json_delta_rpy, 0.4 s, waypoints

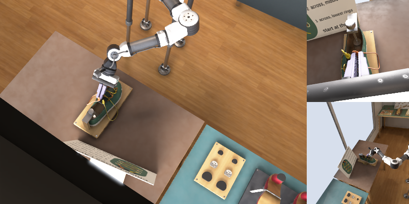R 853 95 133, 72 6 -69, 7 -100 -1, 5. Base. Camera 1322 504 1699, -34 -10 -93, -48 87 8

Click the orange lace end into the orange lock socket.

{"arm": {"position": {"x": 0.0, "y": 1.3, "z": 0.8}, "rotation": {"roll": 0.2, "pitch": -0.1, "yaw": 0.2}, "grip": 0.15}}
